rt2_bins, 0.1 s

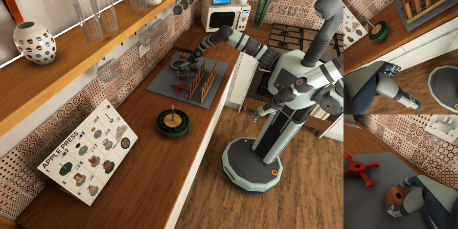R 438 -596 37, 23 33 -92, 80 -60 -1, 47, tips 13 7 105, 20 67 106, 5 67 105, -8 34 56. L 304 54 161, -40 5 -92, -80 47 37, 81, tips 13 10 103, 18 -89 104, 3 -89 105, -11 -90 102. Base. Camera 1044 437 941, -29 -59 -75, -89 45 -1

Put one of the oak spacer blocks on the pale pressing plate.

0 128 128 128 128 128 128 112 128 131 128 128 127 128 128 127 128 128 128 128 128 128 128 128 128 128 0 128 128 128 128 128 128 128 128 128 128 128 128 128 128 128
